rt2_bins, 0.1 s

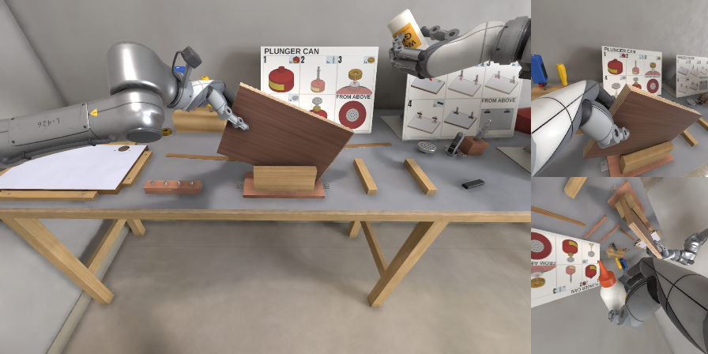R 728 -222 349, 92 35 16, -21 80 -57, 36, tips 14 24 134, 26 76 135, 7 78 135, -11 72 131. L 619 124 201, 10 -68 -73, -99 -10 -4, 13, tips 16 -32 134, 24 -62 135, 7 -62 135, -11 -61 131. Base. Camera 140 11 453, 75 10 -65, 13 -99 0

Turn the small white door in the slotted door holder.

0 128 128 128 128 128 128 201 128 128 128 128 128 128 128 128 128 128 128 128 129 120 145 141 131 128 255 127 128 128 128 128 128 128 128 128 128 128 128 128 128 128
